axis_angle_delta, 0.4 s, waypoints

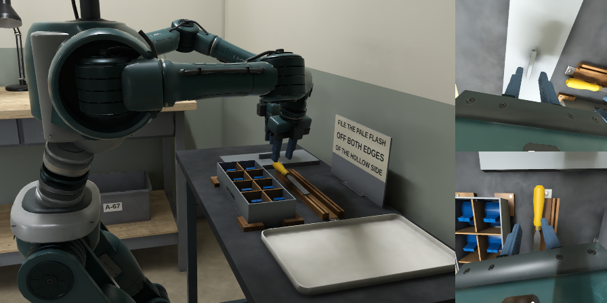R 505 100 82, -4 28 -96, 97 23 2, 36. L 540 275 80, 0 0 -100, 0 -100 0, 30. Base. Camera 42 -955 451, 27 92 -30, 96 -28 1

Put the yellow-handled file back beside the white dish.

right position: 1.6 -0.1 -0.7; rotation: 0.16 0.15 -0.98 13.9
left position: 0.0 0.0 0.0
base: 0.0 0.0 0.0
